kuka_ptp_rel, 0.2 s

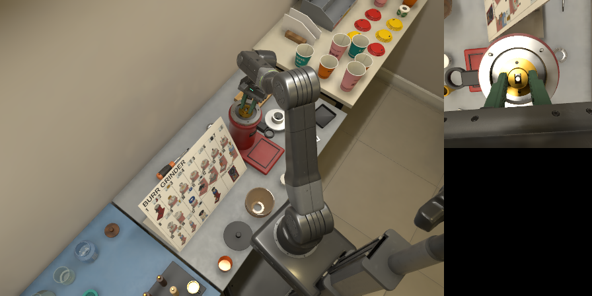R joints 24 45 71 17 74 -130, 537 -216 274, -5 33 -94, 99 16 1, 30. Torso joints 532. Base. Camera 37 448 1450, 32 -35 -88, -69 -73 3

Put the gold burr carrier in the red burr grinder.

PTP_REL {A1 0.02, A2 0.27, A3 0.19, A4 0.03, A5 -0.43, A6 -0.16}
GRIP(0.0)
